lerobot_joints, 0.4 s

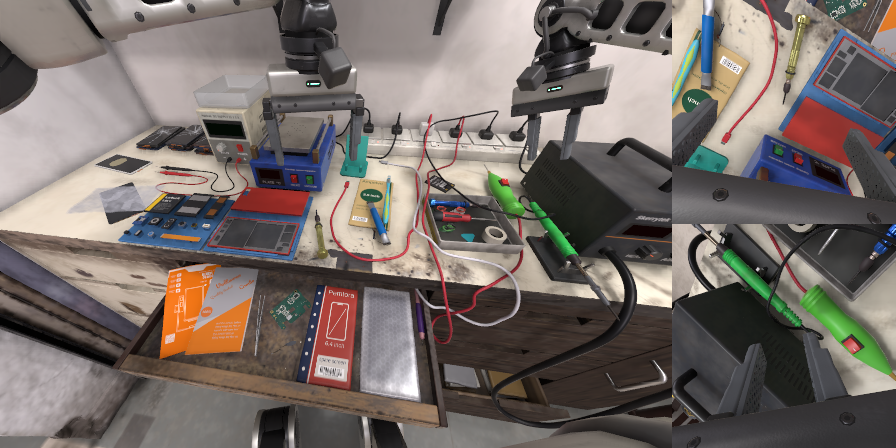R joints 121 49 -123 65 -78 114 -118, 446 -450 235, -35 -21 -91, 74 54 -40, 34. L joints 112 4 -93 68 111 -96 65, 465 -28 253, 0 0 -100, 0 100 0, 110. Torso joints 229. Base. Head -8 45. Camera 121 -11 432, 70 -10 -71, -14 -99 0
{"right_j1.pos": 121.5, "right_j2.pos": 49.3, "right_j3.pos": -122.6, "right_j4.pos": 64.5, "right_j5.pos": -78.0, "right_j6.pos": 114.1, "right_j7.pos": -118.4, "right_grip.pos": 31, "left_j1.pos": 112.2, "left_j2.pos": 3.9, "left_j3.pos": -93.5, "left_j4.pos": 68.2, "left_j5.pos": 111.3, "left_j6.pos": -96.4, "left_j7.pos": 64.9, "left_grip.pos": 100, "t1.pos": 228.9, "forward.pos": 0.0, "left.pos": 0.0, "turn_left.pos": 0.0, "pan.pos": -8.0, "tilt.pos": 45.0}

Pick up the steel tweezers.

{"right_j1.pos": 123.1, "right_j2.pos": 51.6, "right_j3.pos": -133.4, "right_j4.pos": 70.0, "right_j5.pos": -69.5, "right_j6.pos": 114.8, "right_j7.pos": -149.1, "right_grip.pos": 31, "left_j1.pos": 112.3, "left_j2.pos": 3.8, "left_j3.pos": -93.4, "left_j4.pos": 68.0, "left_j5.pos": 111.4, "left_j6.pos": -96.6, "left_j7.pos": 64.8, "left_grip.pos": 100, "t1.pos": 227.1, "forward.pos": -0.1, "left.pos": 0.0, "turn_left.pos": 0.0, "pan.pos": -8.0, "tilt.pos": 45.0}
